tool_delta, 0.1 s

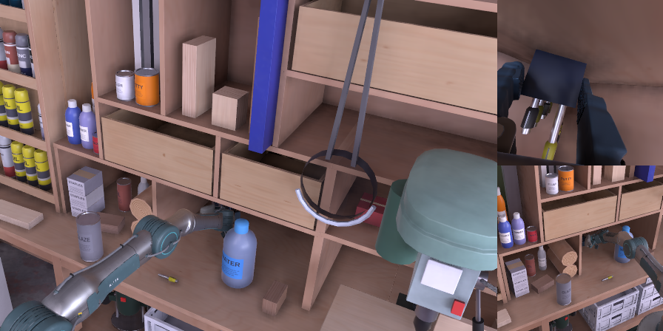R -50 1164 1605, -14 54 83, -99 0 -17, 82. Camera 1204, 4 49 87, 100 -8 0

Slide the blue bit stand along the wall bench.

R502509497507500505491
